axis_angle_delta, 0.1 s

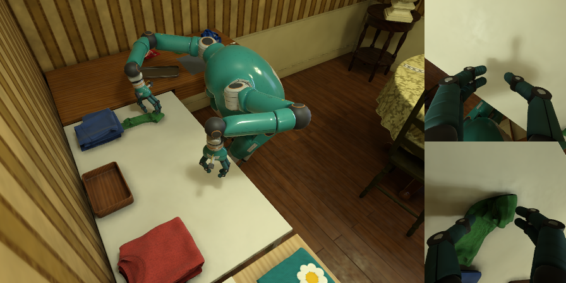R 468 -33 45, -22 19 -96, -70 65 29, 69, tips 0 -44 146, 12 43 146, -12 43 147. L 285 499 102, 0 -1 -100, 85 -52 1, 30, tips 0 24 146, 12 -23 146, -12 -23 147. Base. Camera 492 1160 958, -20 -68 -71, -96 29 -1

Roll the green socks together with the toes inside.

right position: 0.0 0.0 -0.4; rotation: 0.77 0.63 0.00 1.8; gripper: 7.0; thumb: 0.0 -0.1 0.0; index: 0.0 0.1 0.0; middle: 0.0 0.1 0.0
left position: 0.0 0.0 0.0; gripper: 3.0; thumb: 0.0 -0.1 -0.1; index: 0.0 0.0 0.0; middle: 0.0 0.0 0.0
base: 0.0 0.0 0.0
